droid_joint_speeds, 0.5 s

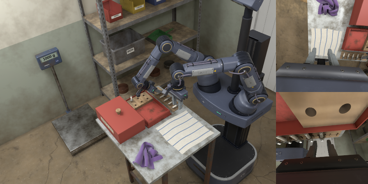R joints 8 48 -22 86 -17 83 -12, 344 -376 51, -71 0 -71, 0 -100 0, 30. L joints -30 38 -2 62 -17 90 30, 514 37 309, 0 0 -100, 0 -100 0, 36. Torso joints 499. Base. Camera 1198 813 1301, -38 -66 -65, -82 57 -9

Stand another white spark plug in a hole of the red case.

[0.04, 0.11, 0.01, -0.02, 0.01, -0.09, 0.01, 0.73, 0.00, 0.00, 0.00, 0.00, 0.00, 0.00, 0.00, 0.68, 0.000, 0.000, 0.000, 0.000]
